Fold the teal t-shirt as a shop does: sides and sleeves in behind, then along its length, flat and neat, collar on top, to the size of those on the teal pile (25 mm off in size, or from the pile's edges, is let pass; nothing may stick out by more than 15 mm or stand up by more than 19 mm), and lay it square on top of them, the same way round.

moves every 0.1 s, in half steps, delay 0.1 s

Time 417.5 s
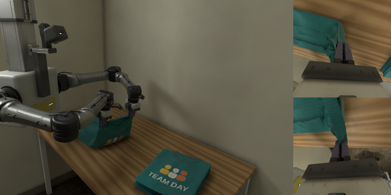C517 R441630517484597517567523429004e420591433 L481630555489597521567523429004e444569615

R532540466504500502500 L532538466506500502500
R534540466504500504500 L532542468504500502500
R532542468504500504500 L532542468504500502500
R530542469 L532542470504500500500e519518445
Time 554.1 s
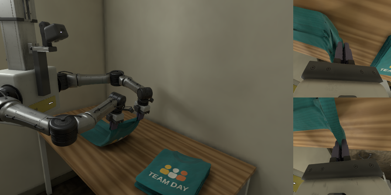C517 R455624509484597516568523430004e421590433 L491624546485598516568522430004e448571604

R468450534496500496500e511464519 L470450533496500498500
R468452534496500498500 L470452533496500498500
R466454534496500498500 L470454535496500496500
R464458536496500498500 L468456534496502496500
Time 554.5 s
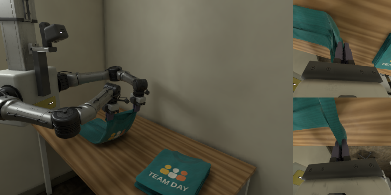C517 R448613516487598513569518430004e423583437 L485613553487598513569518430004e443565615

R464458536496500496500 L466458536496502498500
R464460538496500496500 L464462538496500498500
R462462540496502496500 L464462540496500496500
R460466542 L464464540496500496500
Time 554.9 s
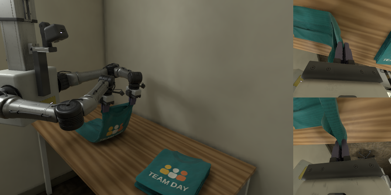C517 R439604525490599510569514429004e425578444 L476604561491599510569513429004e437563626

R460468542496500496500 L462466540496500498500
R460468542496500496500e504450538 L460470542496500498500
R458470544496500496500e500434534 L462472542496502496500
R460474542496500496500 L464474540496502496500
